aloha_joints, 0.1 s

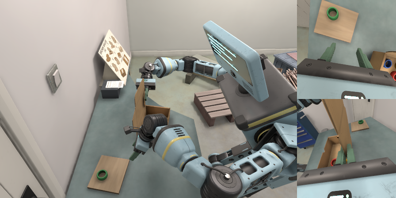R joints 107 52 -67 86 -39 59 -65, 598 -167 147, 10 95 -31, 99 -11 -2, 6. L joints 137 36 -95 95 -101 75 -126, 638 163 113, 46 -6 -89, -13 -99 0, 63. Torso joints 305. Base. Camera 553 731 864, 2 -78 -63, -100 0 -2
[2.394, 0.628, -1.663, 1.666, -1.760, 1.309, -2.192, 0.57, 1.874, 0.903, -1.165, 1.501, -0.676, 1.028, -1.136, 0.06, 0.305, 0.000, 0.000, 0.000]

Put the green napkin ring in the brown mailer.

[2.361, 0.595, -1.656, 1.469, -1.743, 1.273, -2.345, 0.57, 1.872, 0.903, -1.163, 1.500, -0.674, 1.027, -1.139, 0.04, 0.305, 0.000, 0.000, 0.000]
